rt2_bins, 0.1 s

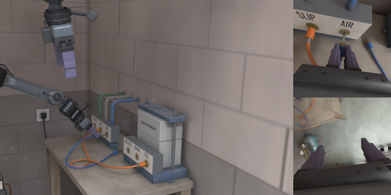R 379 -21 517, 11 22 -97, 35 -92 -17, 94. L 410 739 79, 64 29 -71, 42 -91 0, 17. Base. Camera 524 -992 648, 7 97 -21, 100 -7 3

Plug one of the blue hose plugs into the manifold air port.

0 128 128 128 128 128 128 0 132 130 129 128 128 128 255 128 128 128
